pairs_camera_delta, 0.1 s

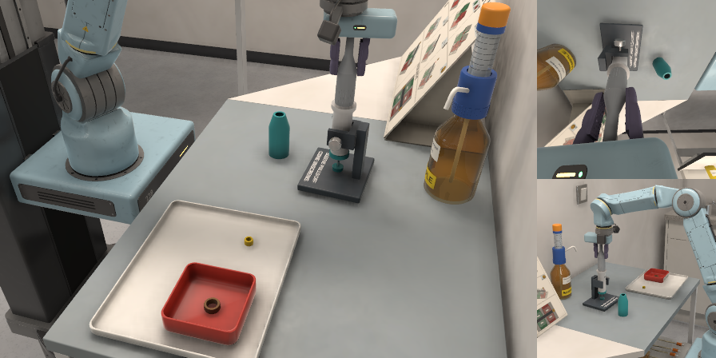R 109 -176 799, 0 81 59, -99 -6 8, 29. Camera 544, 0 -81 -59

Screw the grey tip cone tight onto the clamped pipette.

position x=+3 y=-3 z=+5 rotation rx=+0.0 ry=+19.7 rz=+13.8 grip=-29
